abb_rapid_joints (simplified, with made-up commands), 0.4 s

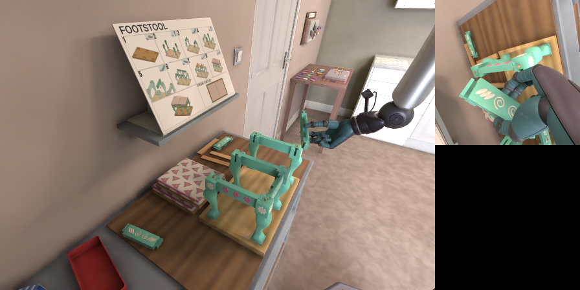R joints 55 43 9 133 -38 -47 144, 454 -216 303, 98 19 -6, 3 -45 -89, 33, tips 16 22 124, 24 70 125, 6 70 125, -10 43 56, -22 42 51. Torso joints 867. Base. Camera 506 487 659, 30 -78 -55, -93 -36 1
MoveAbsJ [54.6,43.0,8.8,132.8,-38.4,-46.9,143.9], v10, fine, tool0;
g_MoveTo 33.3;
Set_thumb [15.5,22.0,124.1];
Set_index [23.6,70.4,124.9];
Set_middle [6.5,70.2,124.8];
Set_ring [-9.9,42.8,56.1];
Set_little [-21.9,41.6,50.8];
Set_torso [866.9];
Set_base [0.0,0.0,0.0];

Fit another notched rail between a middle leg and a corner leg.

MoveAbsJ [50.2,51.9,14.7,133.6,-19.1,-53.5,148.3], v100, fine, tool0;
g_MoveTo 18.4;
Set_thumb [16.3,38.2,120.4];
Set_index [22.7,61.7,123.1];
Set_middle [6.1,61.5,122.0];
Set_ring [-10.2,42.2,56.0];
Set_little [-21.3,41.3,51.1];
